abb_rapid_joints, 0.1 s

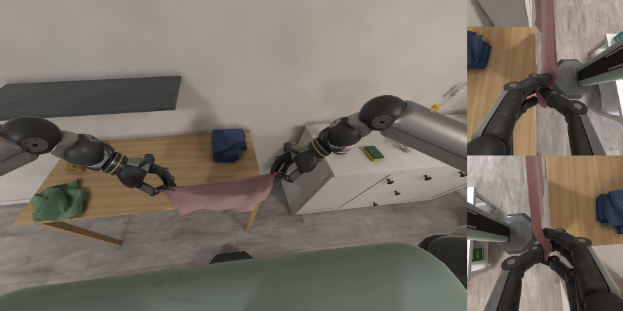R joints 64 75 -62 131 -69 16 148, 393 -194 292, 1 55 -83, 100 -1 1, 0, tips 0 -2 143, 23 4 145, 0 14 148, -23 -6 141. L joints 79 75 -79 129 -64 21 143, 389 187 292, -6 -58 -81, -100 9 1, 2, tips 0 0 143, 23 1 145, 0 -19 147, -23 -18 144. Torso joints 827. Base. Head -6 52. Camera 129 -8 766, 61 -6 -79, -10 -99 0
T_ROB_R: MoveAbsJ [64.4,74.9,-61.8,131.2,-68.5,15.7,148.4], vmax, fine, tool0;
T_ROB_R: g_MoveTo 0.0;
T_ROB_R: Set_thumb [0.0,-1.5,143.2];
T_ROB_R: Set_index [23.0,4.3,144.9];
T_ROB_R: Set_middle [0.0,14.3,148.0];
T_ROB_R: Set_ring [-23.0,-6.1,140.7];
T_ROB_L: MoveAbsJ [78.9,74.7,-79.5,128.8,-63.7,21.0,143.3], vmax, fine, tool0;
T_ROB_L: g_MoveTo 1.7;
T_ROB_L: Set_thumb [0.0,-0.1,142.9];
T_ROB_L: Set_index [23.0,1.1,144.8];
T_ROB_L: Set_middle [0.0,-19.5,147.3];
T_ROB_L: Set_ring [-23.0,-17.9,144.2];
Set_torso [826.6];
Set_base [0.0,0.0,0.0];
Set_head [-6.0,52.0];

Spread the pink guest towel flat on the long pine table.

T_ROB_R: MoveAbsJ [64.4,75.2,-61.8,131.1,-68.5,15.8,148.1], vmax, fine, tool0;
T_ROB_R: Set_thumb [0.0,19.1,129.1];
T_ROB_R: Set_index [23.0,-2.1,140.8];
T_ROB_R: Set_middle [0.0,-6.2,140.0];
T_ROB_R: Set_ring [-23.0,-6.8,139.9];
T_ROB_L: MoveAbsJ [79.0,74.9,-79.5,128.6,-64.1,21.2,142.9], vmax, fine, tool0;
T_ROB_L: g_MoveTo 0.0;
T_ROB_L: Set_thumb [0.0,-20.4,128.9];
T_ROB_L: Set_index [23.0,8.9,140.2];
T_ROB_L: Set_middle [0.0,-0.3,140.5];
T_ROB_L: Set_ring [-23.0,-13.6,142.9];
Set_head [-5.9,51.9];
